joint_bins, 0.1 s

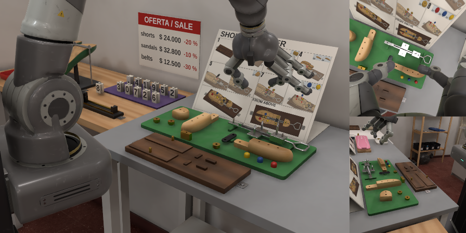R joints -7 13 -16 113 21 41 14, 636 -8 198, 42 18 -89, 56 -83 9, 52, tips 0 -43 169, 30 124 158, 0 33 160, -30 124 158. Torso joints 744. Camera -159 -745 547, 53 75 -39, 82 -57 1

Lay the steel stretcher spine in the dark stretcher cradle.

121 143 121 109 110 147 149 72 128 129 130 128 127 128 128 126 127 128 127 128 128
